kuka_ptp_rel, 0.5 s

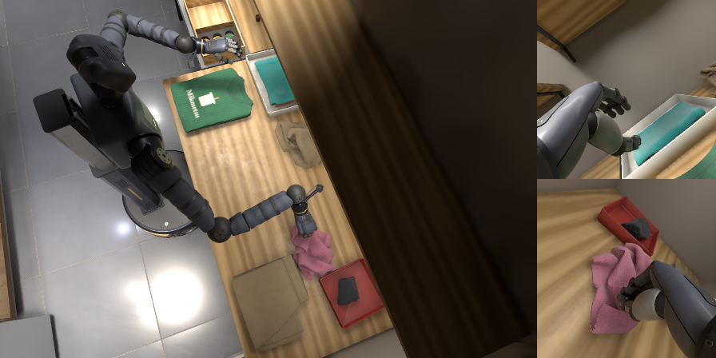R joints 28 56 -16 80 16 -96 82, 502 -626 821, 0 -7 -100, 4 -100 7, 0, tips 14 45 123, 22 52 126, 4 49 125, -13 51 122, -27 53 109. L joints 35 63 -49 125 1 -28 67, 561 173 952, 63 -32 -71, -64 31 -71, 45, tips 15 -17 125, 21 -77 125, 4 -77 125, -13 -78 122, -28 -80 109. Torso joints 630. Base. Camera 172 -705 2136, 21 25 -95, 88 -47 7

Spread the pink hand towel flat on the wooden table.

R: PTP_REL {A1 1.75, A2 0.37, A3 -0.13, A4 -2.27, A5 0.70, A6 3.00, A7 -3.39}
R: GRIP(13.6)
R: SET_thumb({thumb_x -0.5, thumb_y -14.0, thumb_z 1.7})
R: SET_index({index_x 1.6, index_y 14.0, index_z 1.9})
R: SET_middle({middle_x -0.2, middle_y 10.3, middle_z 1.0})
R: SET_ring({ring_x 0.0, ring_y 7.9, ring_z 0.0})
R: SET_little({little_x 0.2, little_y 5.3, little_z -1.1})
L: GRIP(45.6)
